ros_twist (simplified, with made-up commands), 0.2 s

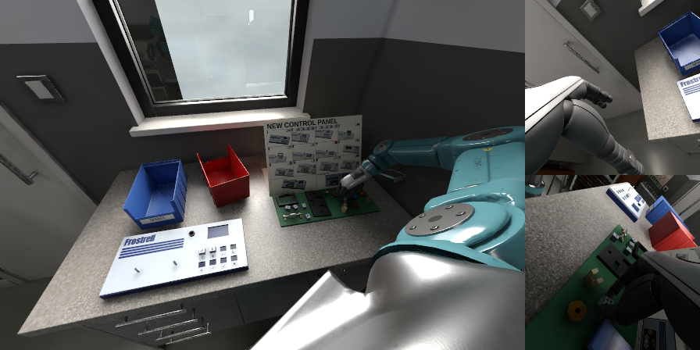R 283 -592 32, 0 0 -100, 46 89 0, 3, tips 15 33 124, 16 58 126, 6 43 72. L 419 320 352, 0 0 -100, -100 0 0, 96, tips 15 12 123, 21 -106 124, 4 -106 125. Base. Head -37 41. Camera 105 -51 565, 60 -45 -66, -60 -80 0

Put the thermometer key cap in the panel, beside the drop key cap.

right_twist: {linear: {x: 0.006, y: 0.016, z: 0.108}, angular: {x: 0.00, y: 0.00, z: 0.07}}
right_gripper: {position: 0.000}
right_thumb: {thumb_x: 0.001, thumb_y: 0.007, thumb_z: -0.005}
right_index: {index_x: 0.003, index_y: -0.006, index_z: -0.005}
right_middle: {middle_x: 0.000, middle_y: 0.001, middle_z: -0.012}
left_twist: {linear: {x: 0.000, y: 0.000, z: 0.000}, angular: {x: 0.00, y: 0.00, z: 0.00}}
left_gripper: {position: 0.096}
left_thumb: {thumb_x: 0.000, thumb_y: 0.000, thumb_z: 0.000}
left_index: {index_x: 0.000, index_y: 0.000, index_z: 0.000}
left_middle: {middle_x: 0.000, middle_y: 0.000, middle_z: 0.000}
cmd_vel: {linear: {x: 0.000, y: 0.000}, angular: {z: 0.00}}
head: {pan: 0.00, tilt: 0.00}
